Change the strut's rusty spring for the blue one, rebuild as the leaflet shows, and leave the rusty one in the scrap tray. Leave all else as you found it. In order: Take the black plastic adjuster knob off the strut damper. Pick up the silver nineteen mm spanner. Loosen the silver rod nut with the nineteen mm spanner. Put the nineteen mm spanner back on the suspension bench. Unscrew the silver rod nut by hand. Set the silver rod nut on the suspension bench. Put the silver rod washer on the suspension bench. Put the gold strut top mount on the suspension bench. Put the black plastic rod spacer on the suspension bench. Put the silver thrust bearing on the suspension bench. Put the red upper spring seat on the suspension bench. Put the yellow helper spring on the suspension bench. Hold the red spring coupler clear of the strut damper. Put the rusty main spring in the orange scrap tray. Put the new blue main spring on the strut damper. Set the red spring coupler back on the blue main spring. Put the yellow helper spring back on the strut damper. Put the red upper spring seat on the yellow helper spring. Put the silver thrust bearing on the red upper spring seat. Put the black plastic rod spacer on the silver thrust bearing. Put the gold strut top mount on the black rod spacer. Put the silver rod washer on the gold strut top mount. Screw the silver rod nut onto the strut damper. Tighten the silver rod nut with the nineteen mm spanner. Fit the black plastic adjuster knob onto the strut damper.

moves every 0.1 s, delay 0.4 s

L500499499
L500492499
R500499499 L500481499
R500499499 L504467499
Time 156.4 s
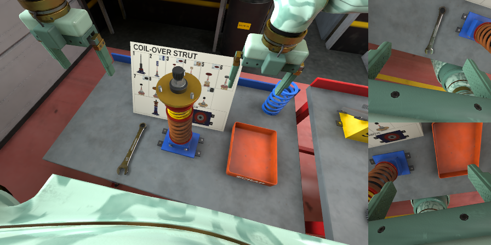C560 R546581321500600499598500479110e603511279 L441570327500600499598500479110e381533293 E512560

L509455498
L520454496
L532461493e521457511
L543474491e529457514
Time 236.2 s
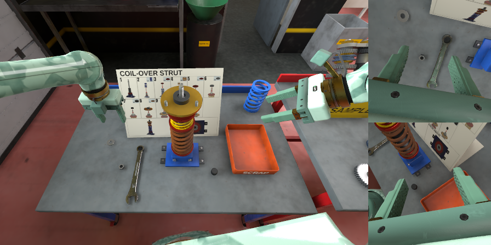C553 R556584323436571530542500591070e638536251 L439613336500600500600500500062e397536283 E490553

L533454494
L534455493
L536457493
L538459493
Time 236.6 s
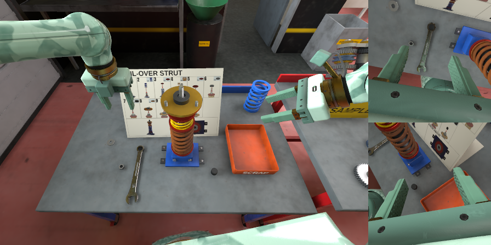C553 R556584323436571530543500591070e638536251 L454590334500600500600500500062e404520285 E490553

L541463492
L544470491
L546478491
L548486491
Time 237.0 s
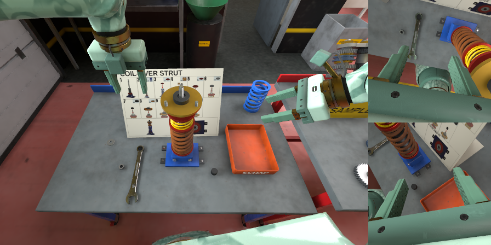C553 R556584323436571530543500591070e638536251 L467574332500600500600500500062e412511286 E490553

L542496492
L530507494
L516519496
L506530498
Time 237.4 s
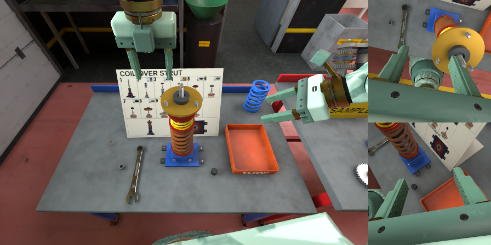C553 R556584323436571530543500591070e638536251 L485561329500600499600500500062e427502287 E490553

L501533500
L500530500
L499520500
L499509499
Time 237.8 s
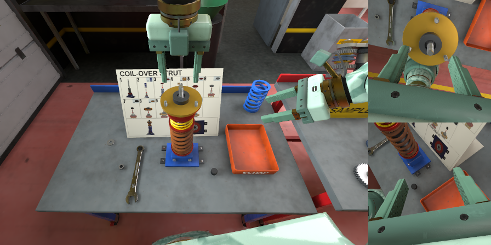C553 R556584323436571530543500591070e637536251 L498563326500600499600500500062e437503289 E490553

hold
hold
hold
hold
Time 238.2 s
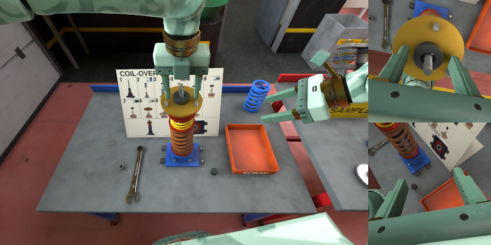C553 R556584323436571530543500591070e638536251 L499576326500600499600500500062e437510292 E490553

L499499499501500500460
L499499499501500500460
L499499499500500500460
L500500499500500500490
L500498499500500500490
L500487499500500500490
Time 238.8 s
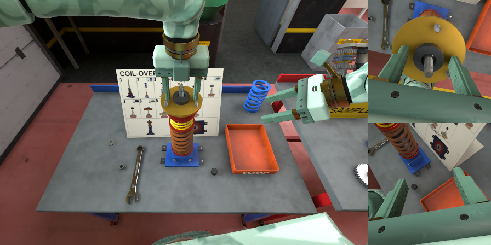C553 R556584323436571530543500591070e638536251 L499576326500600500600500500050e436509292 E490553

L500473500
L500459499
L499452498
L493460496
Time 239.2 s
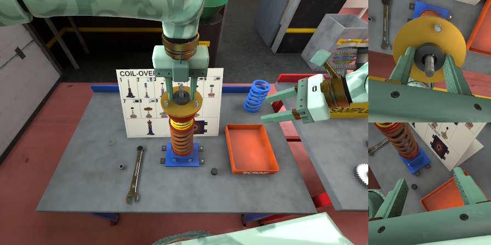C553 R556584323436571530543500591070e638536251 L498575326500600500600500500043e436509292 E490553

L484475493
L471491487
L460501481
R499499499 L455513479
